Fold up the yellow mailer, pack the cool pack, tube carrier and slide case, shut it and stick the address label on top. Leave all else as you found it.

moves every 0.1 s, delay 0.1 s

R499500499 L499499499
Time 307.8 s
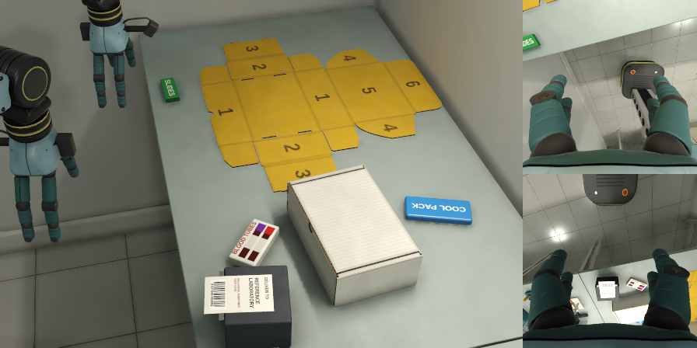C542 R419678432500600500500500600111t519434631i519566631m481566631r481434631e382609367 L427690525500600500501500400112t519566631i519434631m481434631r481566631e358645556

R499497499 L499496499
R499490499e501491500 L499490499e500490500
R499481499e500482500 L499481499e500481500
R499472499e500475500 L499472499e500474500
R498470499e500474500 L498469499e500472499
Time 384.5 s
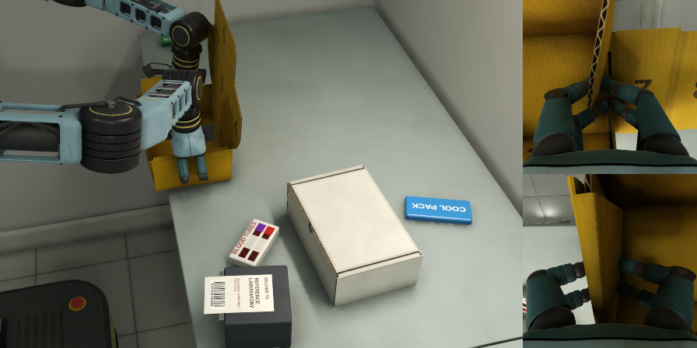C542 R460743514501600493478507597012t519486606i519514607m481515608r481487606e441662449 L447745570480598496482500598000t518493622i519480630m481494624r481507624e389679605

R500508499t500501500i500493494m500494495r500503499
R500510499t500500501i500494495m500495495r500503499
R500512499i500495496m500496497r500502500
R501514499i500496497r500502500
R501515498i500498499m500498500
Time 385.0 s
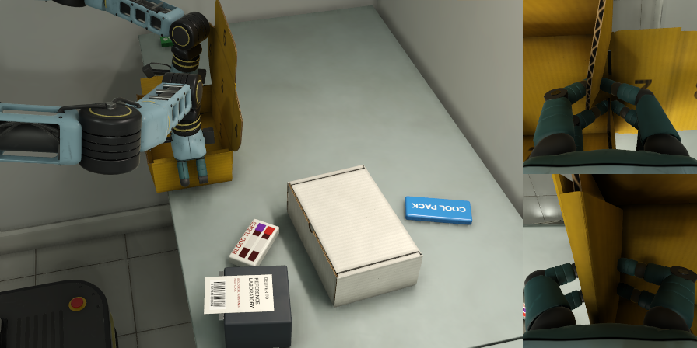C542 R460746514502600493478507597013t519484608i519514605m481514605r481484607e441663449 L447745570480598496482500598000t518493622i519480630m481494624r481507624e390679604

R501517497t500502498i500500503m500499502r500504498
R501517497m500500502
Rr500504498
hold
hold
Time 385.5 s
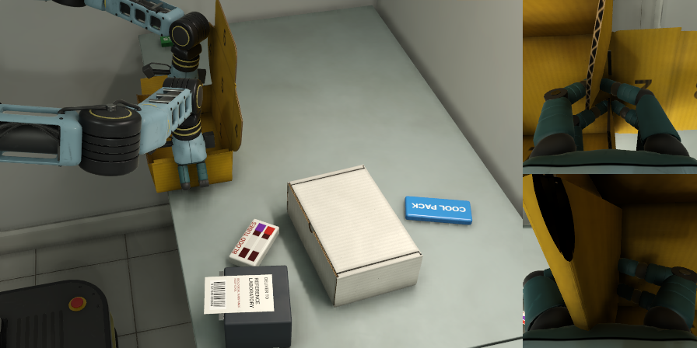C542 R460748514502600493478507597015t519484607i519515605m481515604r481484607e440664450 L447745570481598496482500598000t518493622i519480630m481494624r481507624e390679604

R501507497t500505497i500494498m500494498r500508495
R501503497t500509494i500487493m500488494r500515490
R501499497500499500500t500511492i500484490m500485490r500517486
R501496497
Rm500487491r500516487
R501496498i500487490
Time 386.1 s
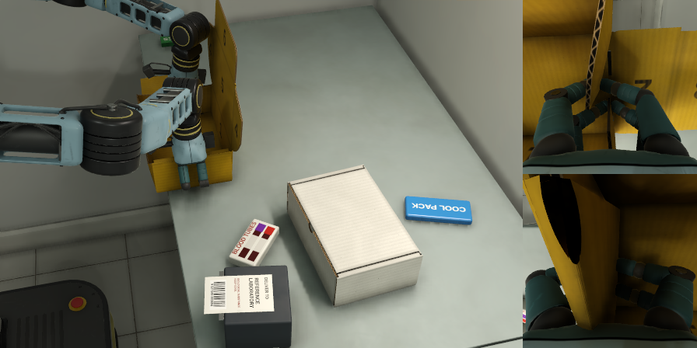C542 R460748514502600492477508597010t519486606i519512605m481512604r481486606e441664450 L447745570480598496482500598000t518493622i519480630m481494624r481507624e389679605

hold
Rt500509493
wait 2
R501501498t500506496i500490493m500491494r500512491
R501504497t500503498i500494496m500495497r500508494
R501507497t500502499i500496498m500497499r500505496
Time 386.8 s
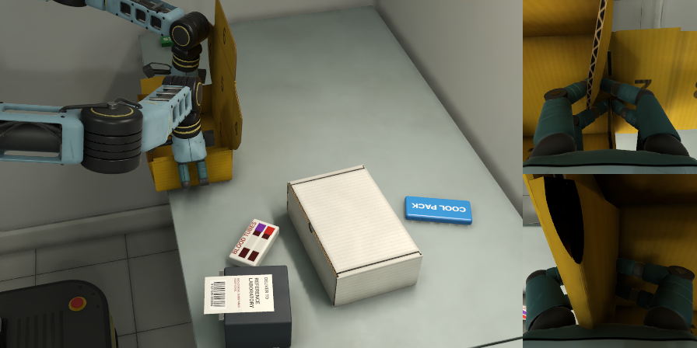C542 R460747514502600491477509597010t519486607i519512605m481512605r481486607e441664450 L447745570480598496482500598000t518493622i519480630m481494624r481507624e389679605

R501508497t500501499i500498499m500499499r500504497
R501510497t500500499i500499500m500499500r500503498
R501512496501500501500t500499500m500500501r500502498
Ri500500501m500501501r500501499
Ri500501502m500501502
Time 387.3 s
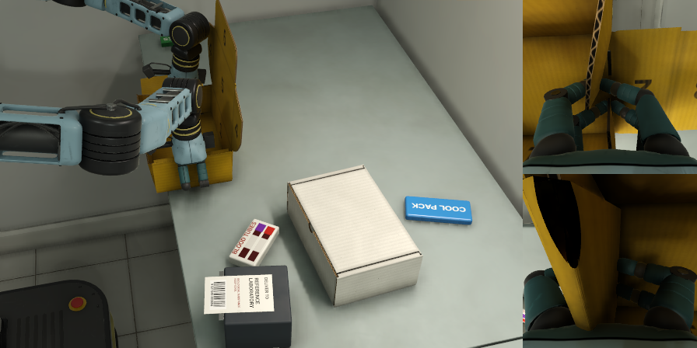C542 R460748514502600492477508597013t519484607i519514605m481514605r481485607e440664450 L447745570481598496482500598000t518493622i519480630m481494624r481507624e390679604

Rm500501502r500501500
Ri500501502m500501502
Rr500501500
hold
Rt500500501
Rt500501500i500498500m500498500r500502499
R502506496t500505497i500491495m500491495r500509495
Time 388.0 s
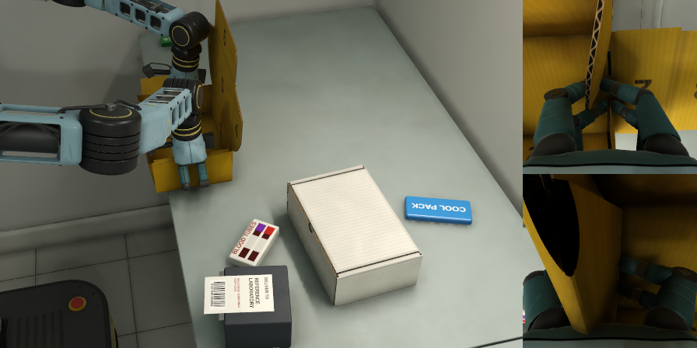C542 R460749514502600492477509597016t519483608i519516606m481516607r481484607e440664450 L447745570481598496482500598000t518493622i519480630m481494624r481507624e390679604

R502503497t500510492i500485489m500485489r500515489
R502499497t500511491i500484487m500484487r500517486
R502496498t500510492i500486489m500487489r500516487
R501495498t500509493i500490492m500490492
Ri500491493m500492493
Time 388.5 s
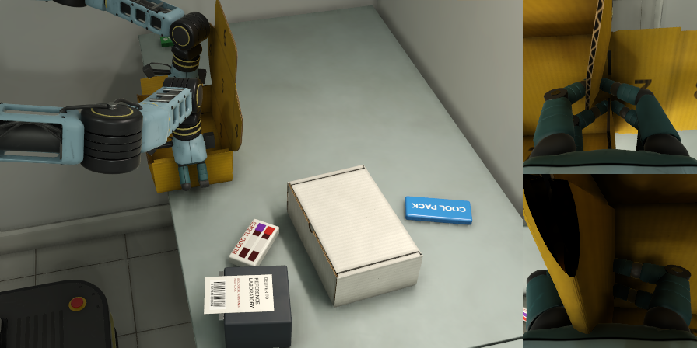C542 R460748513503599490477511597006t519486606i519509604m481509604r481487606e440664451 L447745570480598496482500598000t518493622i519480630m481494624r481507624e389679605

Rm500492494
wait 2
R501500498t500506495i500494496m500495496r500512490
R501503498t500504497i500498498m500498499r500509493
R501506498t500502498i500500499m500501500r500507494
R501507497t500501498i500501500m500501500r500505495
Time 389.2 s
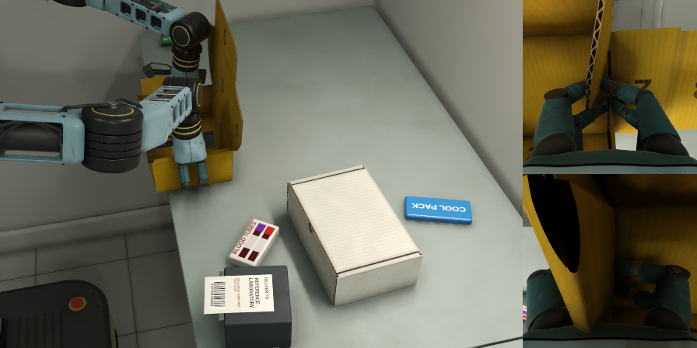C542 R460748513503599489477511597007t519486607i519510605m481510605r481487607e440664451 L447745570480598496482500598000t518493622i519480630m481494624r481507624e389679605

R501509497t500501499m500502501r500504496
R502511496t500501499i500501501
R502511496t500501499m500501500r500503498
Rr500502499
Rt500501500
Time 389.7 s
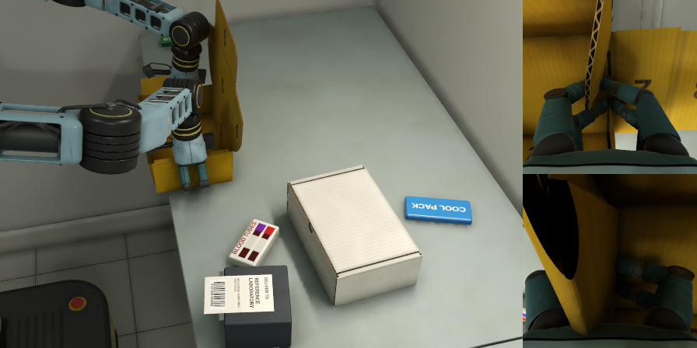C542 R460749513503599490477510597011t519485607i519512605m481513606r481486606e440664451 L447745570481598496482501598000t518493622i519480630m481493624r481507624e390679604

Rt500501500
Rt500501500i500500501m500500501r500502499
Rt500500499
Rm500501501
R502510496t500502499i500498499m500498499r500504498
R502506496t500506496i500492494m500492494r500510493
R502502497504500501500t500510493i500486489m500486489r500516488
R502498498r500516487
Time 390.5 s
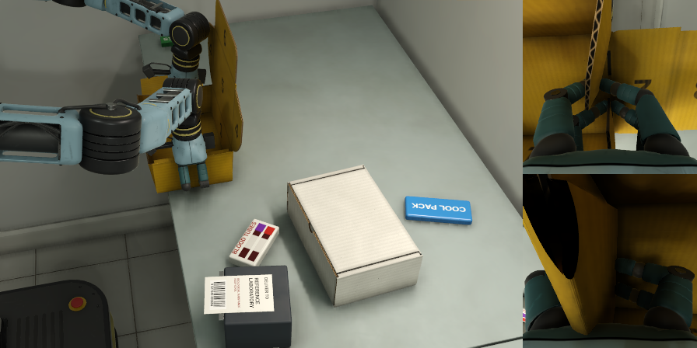C542 R460749513503599490477510597007t519486606i519509604m481510603r481486606e440664451 L447745570481598496482501598000t518493622i519480630m481493624r481507624e390679604

R501495498506500502500t500512492i500488491m500488492r500518486
R501494499509500503500i500491495m500492496
R501494500513500503500
Ri500491493r500517484
Rt500511490i500490491m500491492
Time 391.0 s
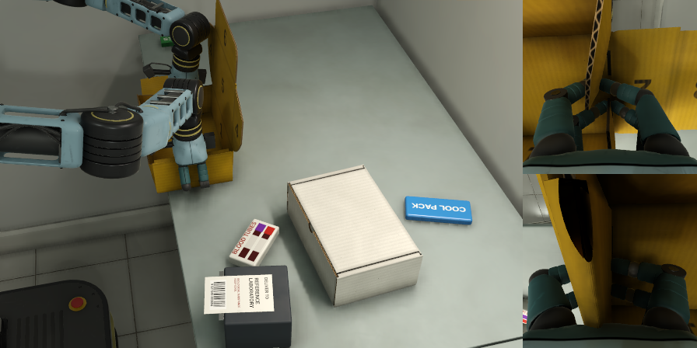C542 R460748513502600495477505597003t519487608i519507606m481507605r481488608e441664448 L447745570480598496482500598000t518492622i519480630m481493624r481507624e389679605

Rr500518482
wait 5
Rr500518480
hold
hold
R501500499503500501500t500509492i500493493m500494494r500515484
R501503499502500501500t500507494i500496496m500497497r500513487
R501505499501500500500t500506495i500498497m500498498r500511488
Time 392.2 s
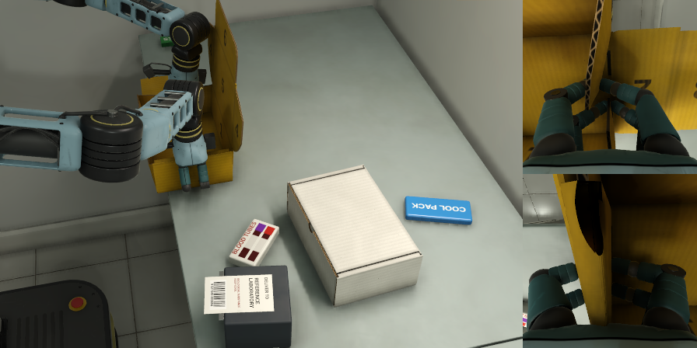C542 R460748513501600497477503597003t519487608i519507606m481507605r481488609e441664447 L447745570480598496482500598000t518492622i519480630m481493624r481507624e389679605

R501507499500500500500t500505496i500499498m500499499r500510490
R501510499499500500500t500504496i500499498m500500499r500509490
R501512499499500500500t500504497i500499499m500501500r500508492
Rt500503498i500499498m500499498r500505495
R501512499500499501500t500502498m500499499r500505496
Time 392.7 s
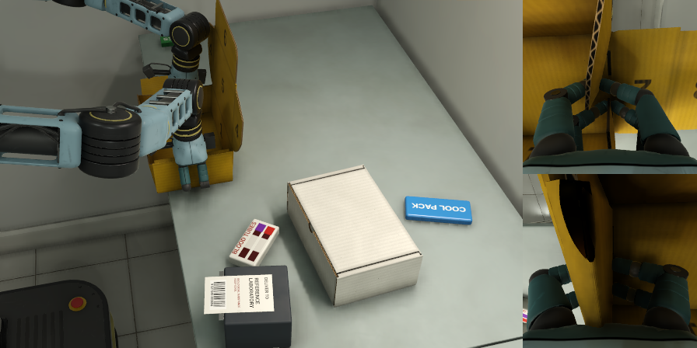C542 R460748513503600493477508597005t519487607i519509606m481509605r481488608e441664449 L447745570481598496481500598000t518492622i519480630m481493624r481507624e390679604

Ri500499499
Rr500505496
Rt500502499
R501511499502500501500
hold
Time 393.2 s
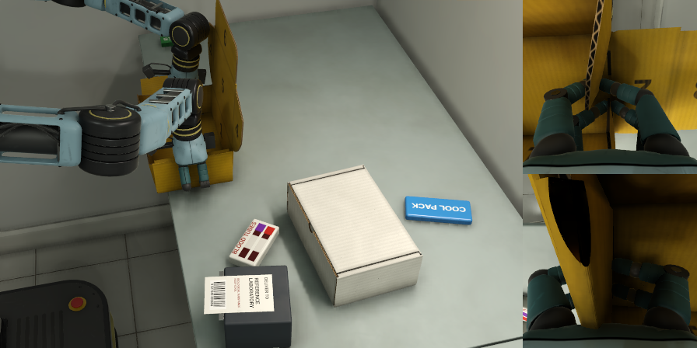C542 R460748513503600491477509597005t519487607i519509605m481509605r481487608e440664450 L447745570481598496481500598000t518492622i519480630m481493624r481507624e390679604

Ri500500501m500501501r500504497
R501512499t500501499i500501500
R501513499i500501501m500502502r500503498
R501514498t500501500i500502501
R501515498m500502501r500502498
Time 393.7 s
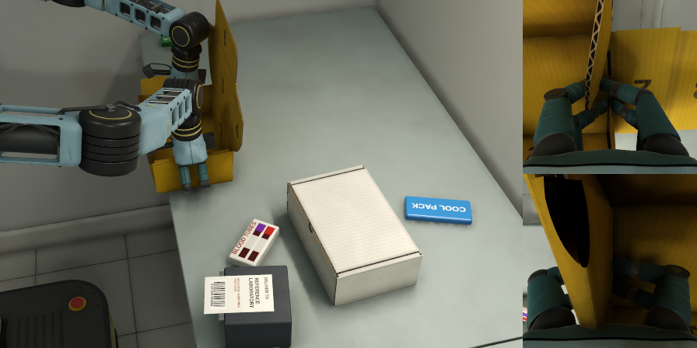C542 R460748513503600492477509597007t519486607i519510606m481510606r481487608e440664450 L447745570481598496481500598000t518492622i519480630m481493624r481507624e390679604

Rt500501500
hold
R501514497r500503499
hold
hold
